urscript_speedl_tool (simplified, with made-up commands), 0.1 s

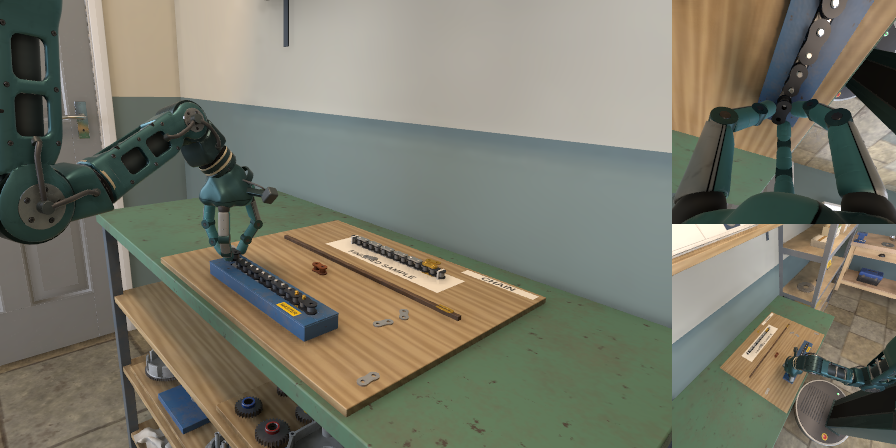R -185 300 792, -1 100 6, -84 3 -54, 20, tips 0 -20 152, 15 9 152, -15 9 153. Base. Camera 368, 1 30 96, 100 -3 0

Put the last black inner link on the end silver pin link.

speedl(in_tool([0.001, 0.000, 0.038, 0.00, 0.00, 0.00]), a=5)
rq_move(246)
set_thumb([0.000, 0.000, 0.000])
set_index([0.000, 0.000, 0.000])
set_middle([0.000, 0.000, 0.000])
set_base([0.000, 0.000, 0.00])
